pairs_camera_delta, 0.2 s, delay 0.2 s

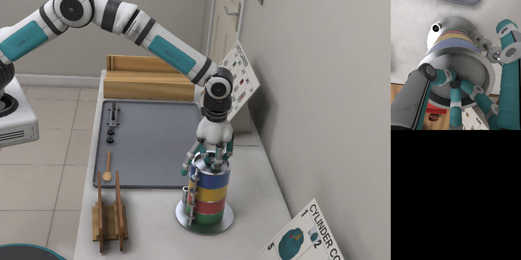R 47 94 1357, -6 86 51, 79 36 -51, 13, tips 0 -14 144, 89 -29 145, 8 11 145, -9 13 145, -89 -29 145. Base. Camera 997, 9 -84 -53

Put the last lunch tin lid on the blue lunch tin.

position x=+0 y=+0 z=+0 rotation rx=+0.0 ry=+0.0 rz=+0.0 grip=+2 thumb thumb_x=+0 thumb_y=-1 thumb_z=+0 index index_x=+1 index_y=+0 index_z=+0 middle middle_x=+1 middle_y=+1 middle_z=+0 ring ring_x=+0 ring_y=+1 ring_z=+0 little little_x=+0 little_y=+0 little_z=+0 | base forward=+0 left=+0 turn_left=+0.0
